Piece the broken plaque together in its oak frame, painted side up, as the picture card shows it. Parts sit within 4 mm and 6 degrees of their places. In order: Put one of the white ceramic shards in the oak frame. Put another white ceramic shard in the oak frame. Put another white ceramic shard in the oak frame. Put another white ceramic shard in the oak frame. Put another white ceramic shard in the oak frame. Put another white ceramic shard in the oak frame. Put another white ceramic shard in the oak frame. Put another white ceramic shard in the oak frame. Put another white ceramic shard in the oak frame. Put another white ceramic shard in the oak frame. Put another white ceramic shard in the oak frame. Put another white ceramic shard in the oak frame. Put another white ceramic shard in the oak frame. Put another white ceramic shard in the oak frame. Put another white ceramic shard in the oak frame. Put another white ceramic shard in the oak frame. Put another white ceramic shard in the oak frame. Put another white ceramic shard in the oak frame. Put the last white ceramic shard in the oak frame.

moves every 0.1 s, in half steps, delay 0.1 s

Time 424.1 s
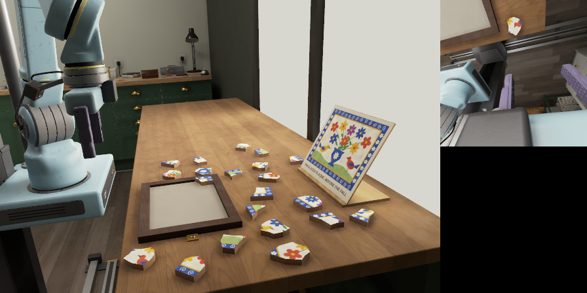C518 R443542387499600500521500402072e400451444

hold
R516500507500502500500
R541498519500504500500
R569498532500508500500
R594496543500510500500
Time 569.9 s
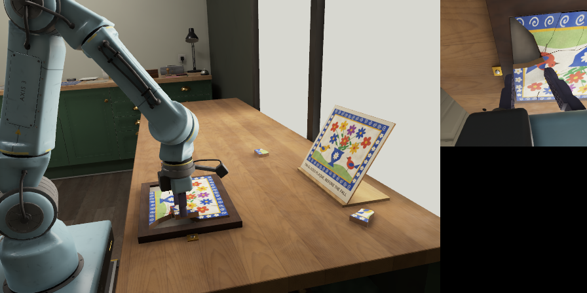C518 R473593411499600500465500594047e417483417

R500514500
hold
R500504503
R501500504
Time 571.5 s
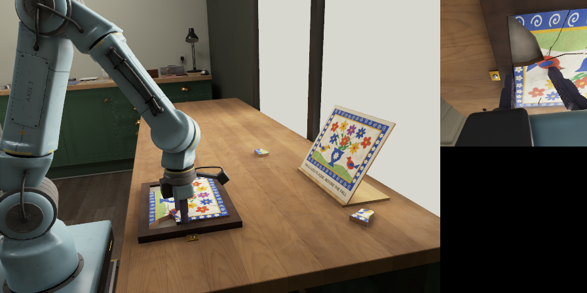C518 R473597411499600500466500594053e420484418

R500486500
R498472507500498500506
R491462546500486500500
R486464591500472500512
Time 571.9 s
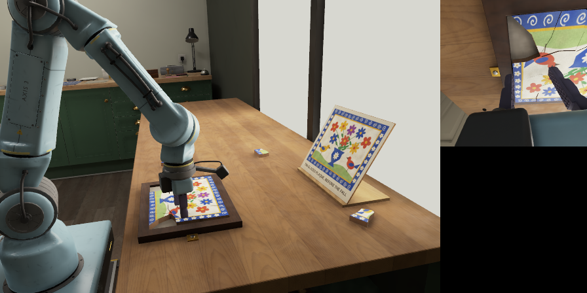C518 R473593413499600500464500593056e418483417

R481474616500466500500
R480488619500464500507
R480498622500464500500
R478500623500464500500
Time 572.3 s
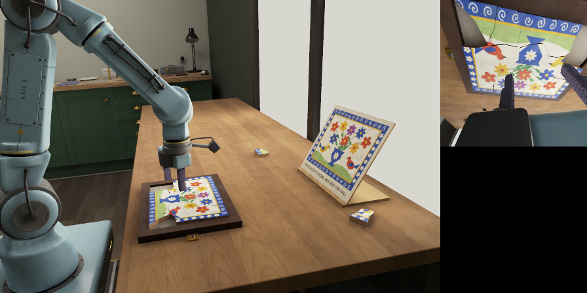C518 R469588438500600500441500581072e411482420

R480500624500462500500
R478500623500462500500
R480500624500462500500
R480500622500464500500
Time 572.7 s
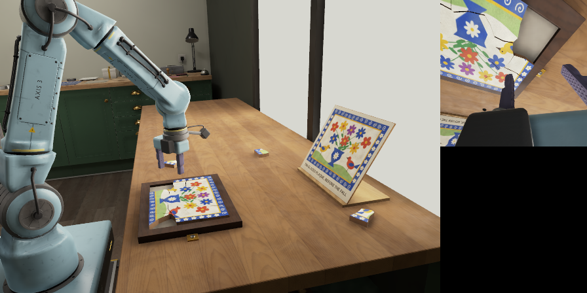C518 R465589464500600499421500562072e413484429

R481500623501464502500
R480500624501462502500
R480500622502462499500
R482502618502464499500
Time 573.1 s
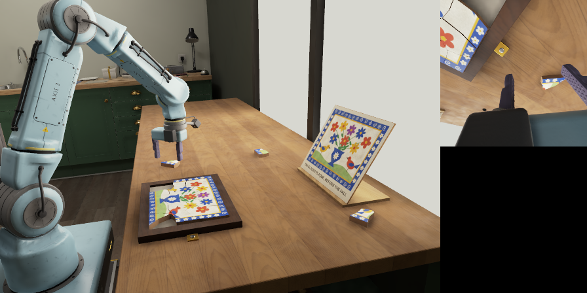C518 R461588491499600499407500537072e416488441

R483506603500470500500e520528553
R487508585500474500500
R491506559502482499500
R494504533502490499500
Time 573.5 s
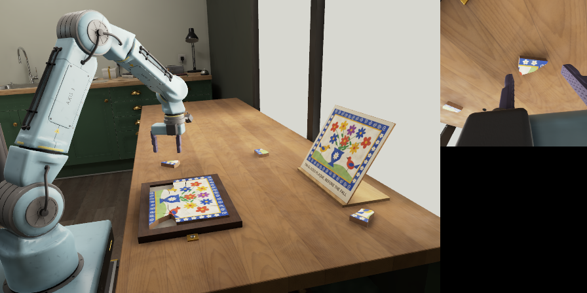C518 R457590513500600499401500516072e420495455

R497502513
hold
hold
hold
R503520500
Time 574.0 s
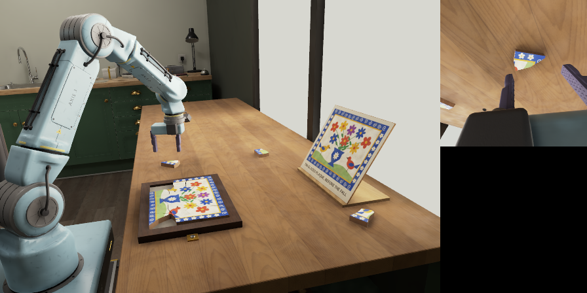C518 R457590515500600499401501514072e420495456

R503540500500500500495
R501548502
R501540502
R501528502500502500500
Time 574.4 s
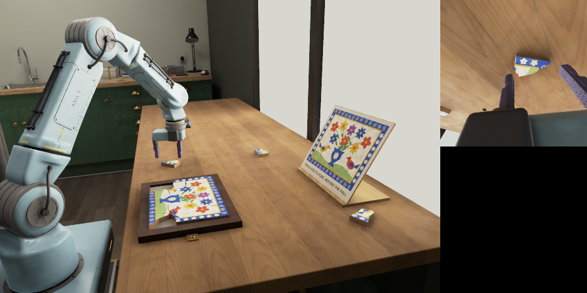C518 R457597515500600499401500514067e422498459

R500514500500502500491
R499504498
hold
R500502500500500500494
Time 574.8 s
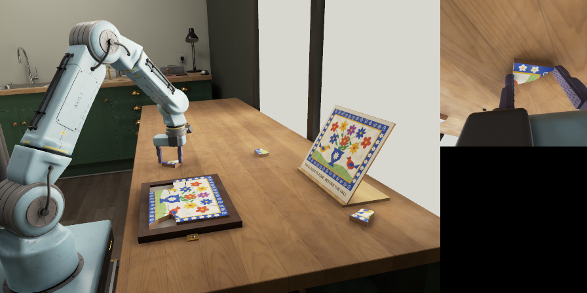C518 R457601515500600499401500515061e423499460

hold
hold
hold
hold
R500484500
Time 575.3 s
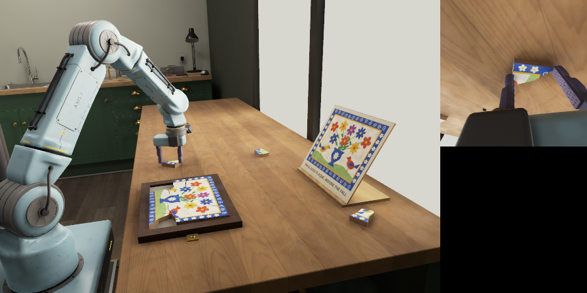C518 R457601515500600499401500515060e423499460

R501466492500498500500
R503448459500490500500
R508442421500484500500
R511456396500478500500
